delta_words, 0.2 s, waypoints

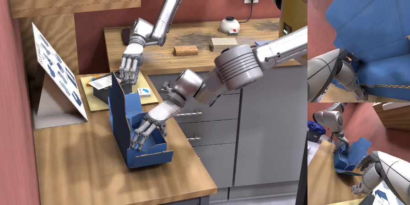R -85 788 1637, -11 90 -42, -22 -44 -87, 58, tips 13 14 134, 25 88 135, 6 87 136, -11 90 132. L -21 862 1334, -22 97 -12, 68 24 69, 104, tips 9 8 133, 25 -112 134, 7 -136 125, -11 -124 125. Base. Camera 911, 0 47 88, 100 1 0

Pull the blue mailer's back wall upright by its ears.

R left 5 down 6 away 10 tipnear 1 cw 2 close 8t501504500i500495500m500496500r500495500 L right 2 down 9 tipaway 2 tipright 2t499503499i500498499m499517507r500501500 B500500500
